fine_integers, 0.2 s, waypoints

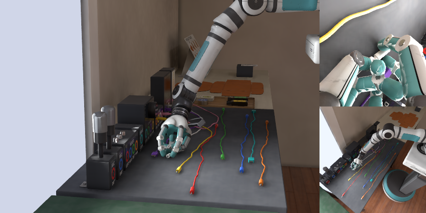R 629 412 0, 8 71 -70, 97 10 22, 22, tips 0 14 125, 25 -8 146, 15 21 146, 15 -10 103, 23 8 80. Base. Camera 359 1984 519, 19 -96 -21, -98 -19 0
62917,41213,-13,-16320,-19710,-9096,2245,0,1351,12500,2543,-808,14648,1505,2103,14620,1500,-1048,10314,2257,814,7978,0,0,0

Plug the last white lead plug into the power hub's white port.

62907,41213,19,-16287,-19700,-9119,3438,0,2756,9961,2548,-766,14672,1516,2096,14620,1256,-1658,9273,1944,582,9308,4,0,0
